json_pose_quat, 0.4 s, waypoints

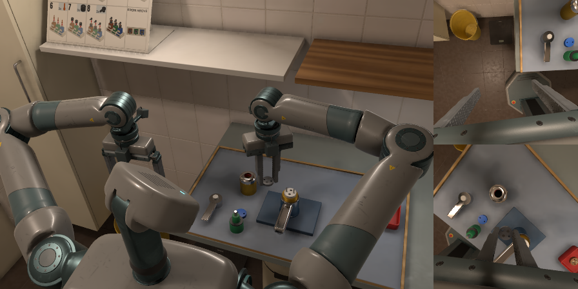R 539 -112 138, 0 0 -100, 48 -88 0, 33. L 401 227 175, 0 0 -100, 0 -100 0, 128. Camera -311 -288 965, 73 28 -62, 29 -95 -8
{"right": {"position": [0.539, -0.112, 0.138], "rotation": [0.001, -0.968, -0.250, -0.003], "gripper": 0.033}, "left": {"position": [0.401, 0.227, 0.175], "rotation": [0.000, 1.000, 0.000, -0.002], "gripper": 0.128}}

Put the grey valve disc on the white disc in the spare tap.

{"right": {"position": [0.532, -0.177, 0.146], "rotation": [-0.001, -0.968, -0.249, 0.000], "gripper": 0.025}, "left": {"position": [0.401, 0.228, 0.174], "rotation": [-0.001, 1.000, 0.000, -0.001]}}
